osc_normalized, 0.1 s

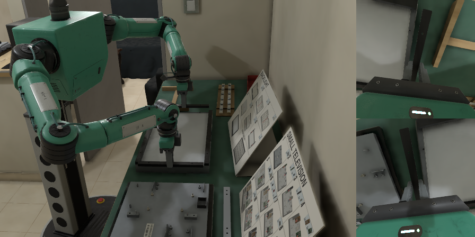R 555 -178 68, 0 1 -100, -24 97 1, 17. L 437 305 69, 0 -1 -100, -25 97 -1, 17. Base. Camera 1009 -1196 814, -33 83 -46, 94 35 -5

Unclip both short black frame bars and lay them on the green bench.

[0.011, -0.038, -0.068, 0.000, 0.000, 0.000, 1.00, -0.010, 0.032, -0.073, 0.000, 0.000, 0.000, 0.99, 0.000, 0.000, 0.000]
